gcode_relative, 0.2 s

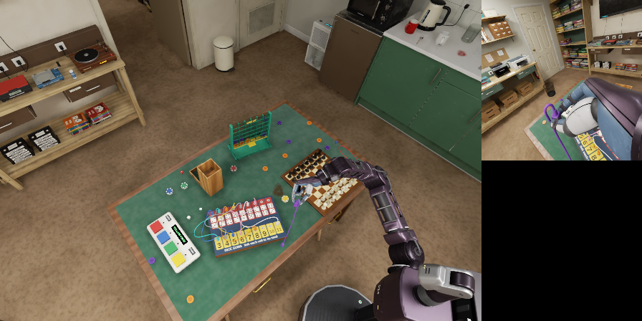R 519 -164 562, 10 81 -57, 99 -12 0, 1, tips 12 29 105, 13 49 106, 6 37 55, -8 36 49, -18 35 45. Base. Camera 561 349 1472, 19 -55 -81, -94 -33 0

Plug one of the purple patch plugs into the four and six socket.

G91 G1 X0.5 Y0.1 Z-0.2 A0.0 B0.0 C0.0 S0.0
M100 (base) 4.0 4.5 -0.2
